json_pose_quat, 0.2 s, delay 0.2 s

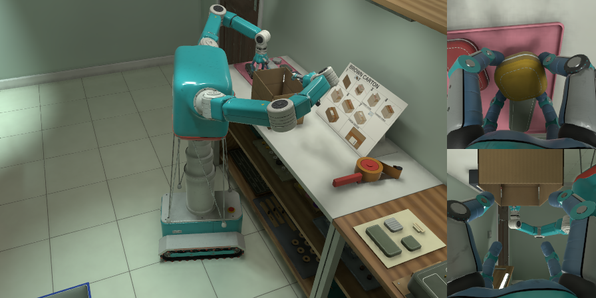R 452 -123 281, -18 79 -58, -78 24 58, 85, tips 0 -49 123, 49 0 123, 0 49 123, -49 0 123. L 369 432 62, 0 0 -100, -53 -85 0, 54, tips 0 35 123, 36 0 123, 0 -32 122, -31 0 122. Base. Camera -42 -1612 1112, 8 78 -61, 100 -9 2
{"right": {"position": [0.452, -0.123, 0.281], "rotation": [0.125, -0.432, 0.777, 0.440], "gripper": 0.085, "thumb": [0.000, -0.049, 0.123], "index": [0.049, 0.000, 0.123], "middle": [0.000, 0.049, 0.123], "ring": [-0.049, 0.000, 0.123]}, "left": {"position": [0.369, 0.432, 0.062], "rotation": [0.002, -0.961, 0.277, 0.000], "gripper": 0.054, "thumb": [0.000, 0.035, 0.123], "index": [0.036, 0.000, 0.123], "middle": [0.000, -0.032, 0.122], "ring": [-0.031, 0.000, 0.122]}, "base": [0.000, 0.000, 0.000]}

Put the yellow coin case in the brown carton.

{"right": {"position": [0.451, -0.123, 0.281], "gripper": 0.086}, "left": {"position": [0.369, 0.414, 0.122], "gripper": 0.039, "thumb": [0.000, 0.017, 0.117], "index": [0.012, 0.002, 0.115], "middle": [0.003, -0.013, 0.115], "ring": [-0.014, 0.002, 0.116]}}
